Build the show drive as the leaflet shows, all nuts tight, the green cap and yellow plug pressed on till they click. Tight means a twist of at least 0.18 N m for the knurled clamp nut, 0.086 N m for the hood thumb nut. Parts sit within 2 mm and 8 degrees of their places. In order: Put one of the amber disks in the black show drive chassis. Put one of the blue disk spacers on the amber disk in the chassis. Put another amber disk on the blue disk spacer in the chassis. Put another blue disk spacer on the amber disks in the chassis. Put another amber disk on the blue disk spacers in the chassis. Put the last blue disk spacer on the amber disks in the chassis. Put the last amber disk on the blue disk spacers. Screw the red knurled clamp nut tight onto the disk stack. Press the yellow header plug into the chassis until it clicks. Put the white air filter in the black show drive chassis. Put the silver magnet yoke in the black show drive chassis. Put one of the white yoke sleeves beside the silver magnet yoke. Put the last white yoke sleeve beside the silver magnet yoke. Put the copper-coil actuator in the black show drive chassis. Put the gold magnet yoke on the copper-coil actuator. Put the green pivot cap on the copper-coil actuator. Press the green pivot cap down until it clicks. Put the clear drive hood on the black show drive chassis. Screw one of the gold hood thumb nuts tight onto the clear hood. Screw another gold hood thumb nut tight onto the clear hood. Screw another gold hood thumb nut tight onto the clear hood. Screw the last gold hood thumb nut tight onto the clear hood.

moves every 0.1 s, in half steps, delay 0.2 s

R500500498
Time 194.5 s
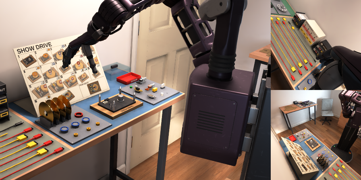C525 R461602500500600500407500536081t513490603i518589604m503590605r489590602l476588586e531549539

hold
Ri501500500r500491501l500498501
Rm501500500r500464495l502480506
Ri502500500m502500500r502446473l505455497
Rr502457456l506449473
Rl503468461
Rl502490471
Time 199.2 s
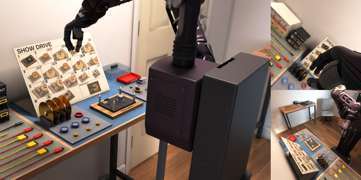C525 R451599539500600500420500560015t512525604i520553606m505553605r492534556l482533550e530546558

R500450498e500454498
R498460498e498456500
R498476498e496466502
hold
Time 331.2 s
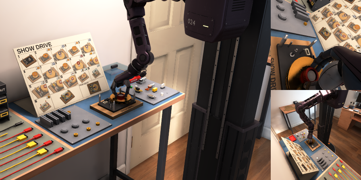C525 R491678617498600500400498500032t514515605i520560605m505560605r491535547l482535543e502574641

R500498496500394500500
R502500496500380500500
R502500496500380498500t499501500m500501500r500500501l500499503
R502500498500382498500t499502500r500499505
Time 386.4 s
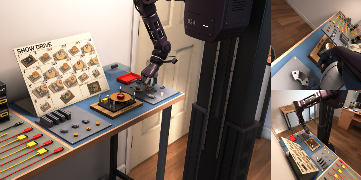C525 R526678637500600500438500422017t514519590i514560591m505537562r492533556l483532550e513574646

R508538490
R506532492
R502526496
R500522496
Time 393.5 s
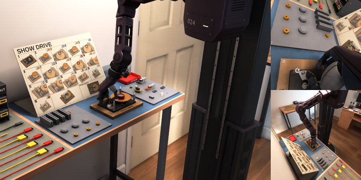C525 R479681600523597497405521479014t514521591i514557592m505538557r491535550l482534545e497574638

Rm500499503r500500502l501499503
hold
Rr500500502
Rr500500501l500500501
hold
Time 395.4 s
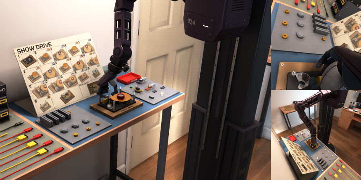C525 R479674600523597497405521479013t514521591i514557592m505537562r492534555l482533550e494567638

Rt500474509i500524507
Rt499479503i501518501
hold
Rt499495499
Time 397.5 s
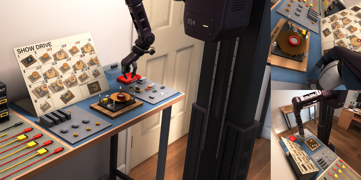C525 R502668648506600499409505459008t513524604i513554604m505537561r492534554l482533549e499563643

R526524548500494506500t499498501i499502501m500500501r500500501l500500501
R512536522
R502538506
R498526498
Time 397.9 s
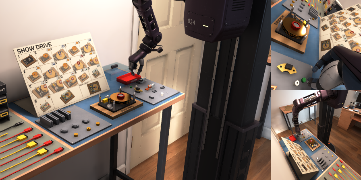C525 R509670663500600499412500453006t513526604i513553605m505536561r492534554l482533549e511570647

R500510496502500500500
hold
hold
hold
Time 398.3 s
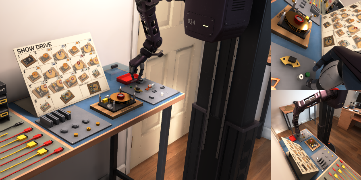C525 R509676664500600499412500453011t512523605i512556606m505536562r492534555l482533550e515576646

hold
hold
R498498496
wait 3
R502516492
R504534486
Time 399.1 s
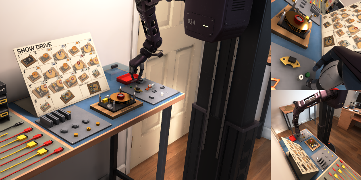C525 R509676664500600500412500453011t512523605i512556606m505536562r492534555l482533550e515576646

R504540486
R502532490
R500526494
R500522496
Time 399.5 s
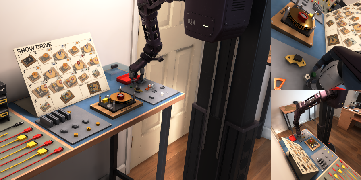C525 R510682662500600499412500453011t512523605i512556606m505536562r492534555l482533550e518580645

R500514496
hold
hold
hold
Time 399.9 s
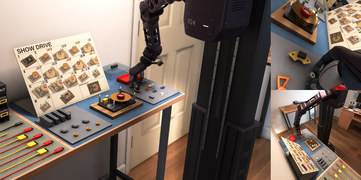C525 R510686662500600499412500453011t512523605i512556606m505536562r492534555l482533550e521585644

Rt500507500i501494500
hold
Rt500507500i501493500
Rt500506500i500493500
Rt500504499i500496499
Rt501508497i501492497m500500498r500500499l501500499
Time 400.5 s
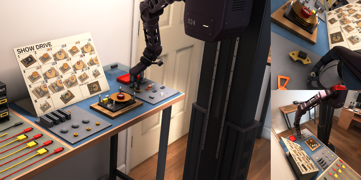C525 R510686662500600499412500453003t512528605i513551606m505536562r492534555l482533550e521585644

Rt502511496i502490496m500500497r500500497l501500498
hold
Rt501512496i502489496m500500497l501500498
Rt501511497r500500498l501500498
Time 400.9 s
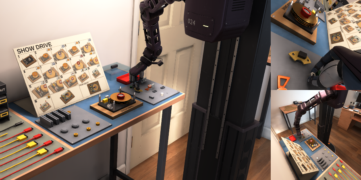C525 R510686662500600499412500453001t512529605i513549606m506537561r492534554l482533549e521585644

Rm500500497r500500498
hold
Rm500500497r500500498l500500498
R500496498
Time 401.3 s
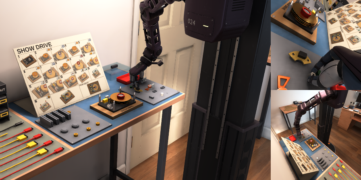C525 R510686662500600499412500453001t512529605i514549606m506537557r492534551l483533546e521585644

R500484498e486490502
R500468498m500501498r500501498l500501499
R498444494
R494430486
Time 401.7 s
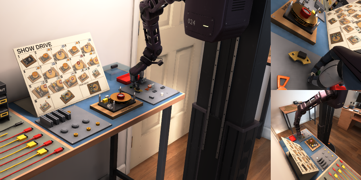C525 R510685662500600499412500453001t512529605i514549606m506537555r492534550l483533545e520584644

R480438456500504500500
R466460422500508500500r500501499l500501499
R458480398500512500500
R454492392500512500500
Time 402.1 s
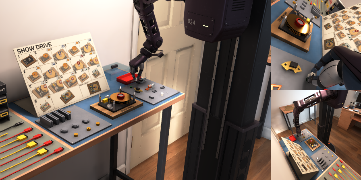C525 R509674659500600500411500454001t512529605i514549606m506538553r492534548l482534544e510572646

R454498390500512500500
R454500390500512500500
R454500390498512500500
R454498392498512500500
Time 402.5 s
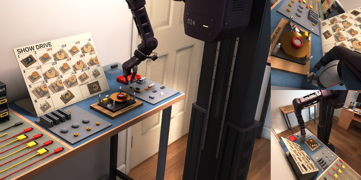C525 R498671636500600501407500463001t512529605i514549606m506538553r492535548l482535543e499564643

R452498392500512500500
R454498394500512500500
R456500398500512500500
R460502404500510500500
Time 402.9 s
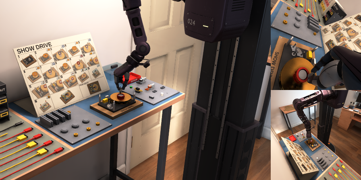C525 R490671617500600500405500470001t512529605i514549606m506538553r492535548l482535543e497565641

R470510428500508500500
R482518454
R492516478
hold
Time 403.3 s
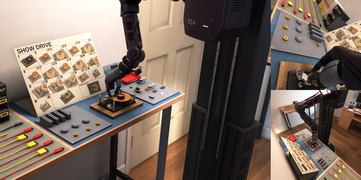C525 R482672599500600500403500477001t512529605i514549606m506538553r492535548l482535543e497571639

hold
hold
Rt502512496r499501499
hold
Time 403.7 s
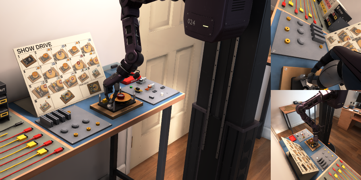C525 R481674596500600500403500477001t512529605i514549606m506538553r492535548l482535543e498575639

R500500500
hold
hold
R502500498
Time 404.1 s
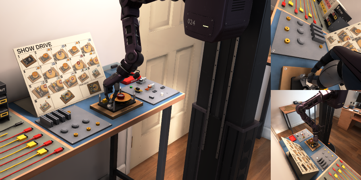C525 R481674596500600500403500477001t513530605i513549606m506538553r491536547l482535543e498574639

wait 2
R500506498
R502514498498500498500
R502516498
R500514498
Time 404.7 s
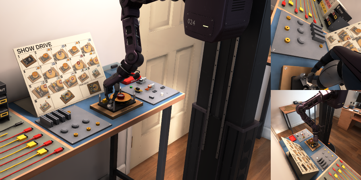C525 R481675596500600500403500477001t513530605i513549606m506538553r491536547l482535543e499575639

R500508498
hold
hold
R500506498
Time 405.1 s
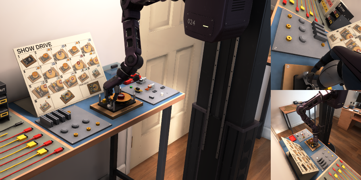C525 R481677596501600499403500477001t513530605i513549606m506538553r491536547l482535543e500577639

R500514498
R500518498
R500518498
R500512498
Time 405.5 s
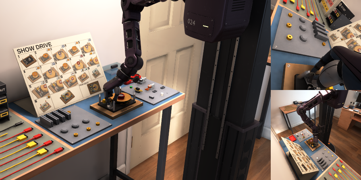C525 R481679596501600499403500477001t513530605i513549606m506538553r491536547l482535543e500578638

hold
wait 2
Rt501506498i501494498
Rt501500500i500499500
Rt500498500i500502500
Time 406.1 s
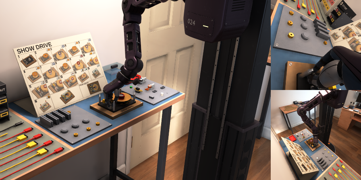C525 R481681596501600499403500477001t513530605i513549606m506538553r491536547l482535543e501580638

Rt500496500i500504500
Rt500496500i500505500
Ri500503500r500500501
Ri499501500m500501503l500499503
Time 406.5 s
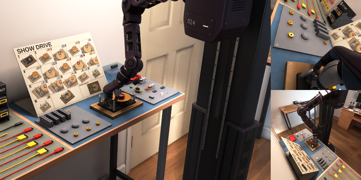C525 R481681596501600499403500477006t513527605i514552606m506538553r491536547l482535543e501580638

Rm500500505r500498505
Rm500498505r500499503l501498503
Rt500500499m500499505r500499505l501499504
Rm500500502r500499504
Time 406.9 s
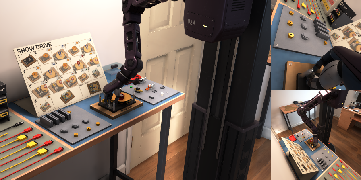C525 R481681596501600499403500477009t513524605i513555606m506538557r491535550l482534546e501580638

Rm500500502r500499504
Ri500499499m499500502r500500502l500500501
R500496498l500500501
R500484498m500500502
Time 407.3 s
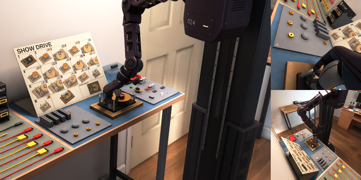C525 R481681596501600499403500477008t513525604i513554606m506537560r491534555l482533549e501580638

R502468498m500500501
R504446500
R512432508500502500500
R538444530500506500500
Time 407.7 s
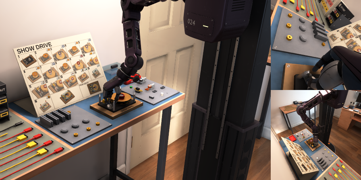C525 R482675597501600499403500477008t513525604i513553605m505537562r491534555l482533550e499575639

R570470554500508500500
R588490568500510500500
R594496574500512500500
R592500574500512500500
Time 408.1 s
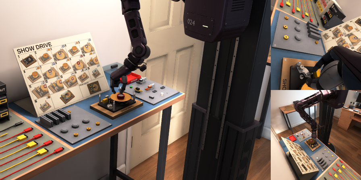C525 R491668604501600499402500481008t513525604i513554605m505537562r491534555l482533550e497567640

R590500572502512500500
R590500572502512500500
R590500572500512500500
R592500572500512500500
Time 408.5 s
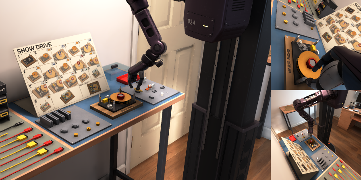C525 R509667619500600499401500490008t513525604i513554605m505537562r491534555l482533550e502568643

R592500572502510500500
R590500572502510500500
R584502568502510500500
R572512556500510500500
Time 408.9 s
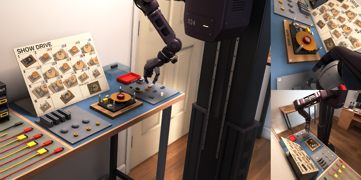C525 R527668634500600499400500497008t513525604i513554605m505537562r491534555l482533550e511571647

R552524540500508500500
R528536520
R510542506
R500528498
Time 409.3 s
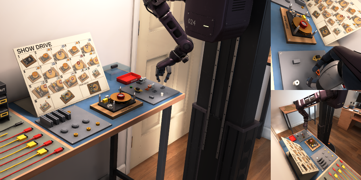C525 R541671645500600499400500503008t513525604i513554605m505537562r491534555l482533550e523575649

R496512496
hold
hold
R500498498
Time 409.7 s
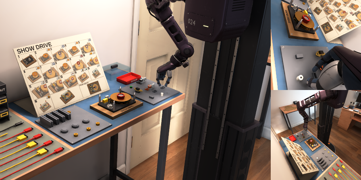C525 R541676646500600499400500503008t513525604i513554605m505537562r491534555l482533550e527579648

R500508496t500498500i500503500e498512494
R500528490
R500540486
R502536488
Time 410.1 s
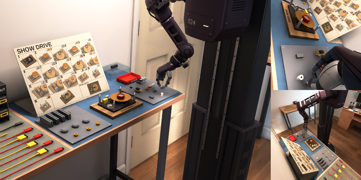C525 R541677646500600499400500503009t513524604i513555605m505537562r491534555l482533550e527579648

R500528494
R500524496
R500518498
R500510496
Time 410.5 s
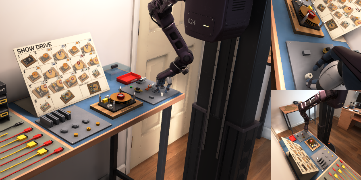C525 R541684644500600499400500503011t513523604i513556605m505537562r491534555l482533550e530585646

hold
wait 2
Rt500504500i500496500
hold
Rt500504500
